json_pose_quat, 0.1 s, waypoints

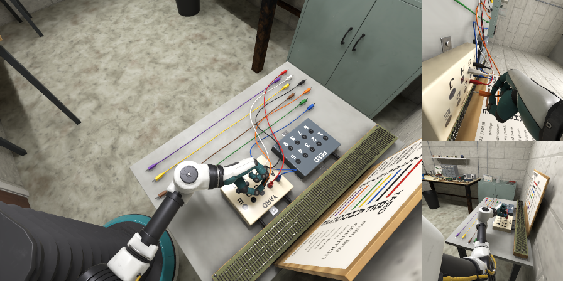R 499 -505 103, -8 -92 -39, 97 -16 16, 0, tips 17 37 106, 20 51 107, 7 45 62, -10 43 56, -22 41 51. Base. Camera 292 -471 694, 40 25 -88, 45 -89 -5
{"arm": {"position": [0.499, -0.505, 0.103], "rotation": [0.406, 0.664, 0.507, -0.371], "gripper": 0.000, "thumb": [0.017, 0.037, 0.106], "index": [0.020, 0.051, 0.107], "middle": [0.007, 0.045, 0.062], "ring": [-0.010, 0.043, 0.056], "little": [-0.022, 0.041, 0.051]}, "base": [0.000, 0.000, 0.000]}

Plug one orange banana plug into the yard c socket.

{"arm": {"position": [0.500, -0.515, 0.093], "rotation": [0.422, 0.665, 0.486, -0.380], "thumb": [0.018, 0.043, 0.103], "index": [0.020, 0.045, 0.105], "middle": [0.007, 0.045, 0.063], "little": [-0.022, 0.042, 0.051]}, "base": [0.000, 0.000, 0.001]}
